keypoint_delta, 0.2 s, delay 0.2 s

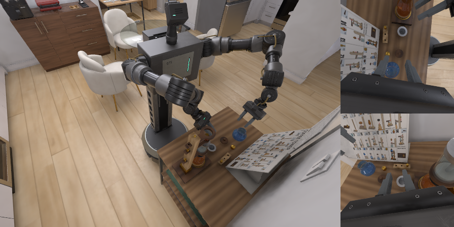R 267 765 495, 66 60 -45, -57 1 -82, 29. L 447 722 542, -37 91 -20, -48 0 88, 45. Base. Camera 953, 2 77 64, 100 -2 0

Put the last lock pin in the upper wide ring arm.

R568562462472499448451499468 L553545527499499497501499498 B500500500
